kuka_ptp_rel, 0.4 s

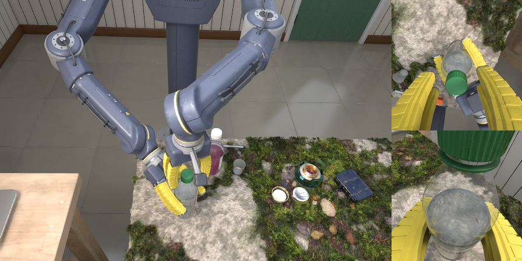R joints 74 14 -102 65 -128 7 -153, 802 94 912, 56 70 -44, 78 -62 1, 59. L joints 89 5 -89 40 -126 109 -155, 785 78 1024, 0 0 -100, 44 -90 0, 62. Camera 1169 92 1651, -65 0 -76, -6 100 5

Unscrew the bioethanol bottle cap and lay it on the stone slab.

R: PTP_REL {A1 0.06, A2 -0.03, A3 -0.08, A4 -0.04, A5 0.08, A6 -0.04, A7 0.02}
R: GRIP(50.0)
L: PTP_REL {A1 0.07, A2 -0.07, A3 -0.06, A4 -0.15, A5 0.06, A6 0.07, A7 -0.18}
L: GRIP(18.2)
